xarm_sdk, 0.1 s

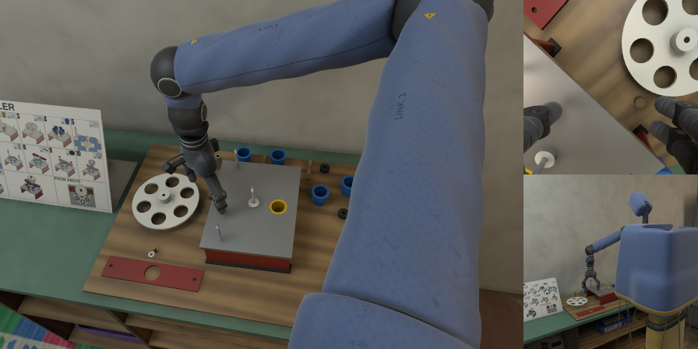R 685 -24 137, -1 0 -100, 81 58 -1, 103, tips 0 -67 177, 15 59 178, -15 58 178. Camera 141 -215 907, 61 6 -79, 4 -100 -4
arm.set_servo_cartesian([685.2, -24.4, 137.3, -179.7, -0.1, 125.5])
arm.set_gripper_position(575)
arm.move_thumb(0.0, -67.2, 176.8)
arm.move_index(15.2, 59.3, 178.3)
arm.move_middle(-15.2, 57.6, 178.1)

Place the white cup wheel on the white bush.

arm.set_servo_cartesian([694.2, 19.3, 136.5, -179.9, -0.2, 125.6])
arm.set_gripper_position(481)
arm.move_thumb(0.0, -59.2, 176.8)
arm.move_index(15.2, 48.3, 178.3)
arm.move_middle(-15.2, 45.6, 178.1)
